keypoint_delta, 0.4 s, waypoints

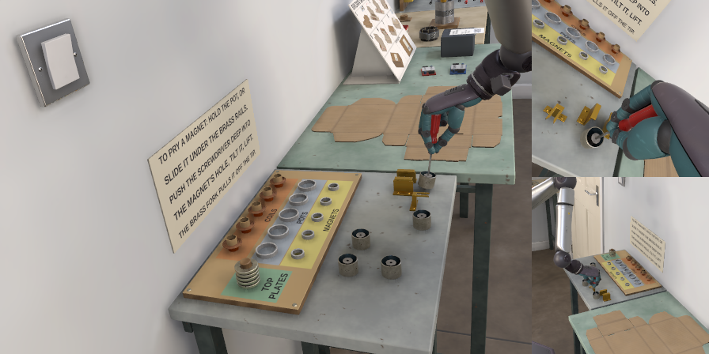R 275 473 984, -18 98 3, -91 -18 36, 0, tips 17 46 122, 25 52 125, 6 46 122, -10 43 56, -22 42 51. Base. Camera 554, -7 44 89, 99 15 0

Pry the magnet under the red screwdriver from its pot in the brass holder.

R500501499t500517492i496489495m499494497r500500500l501499501 B500500500
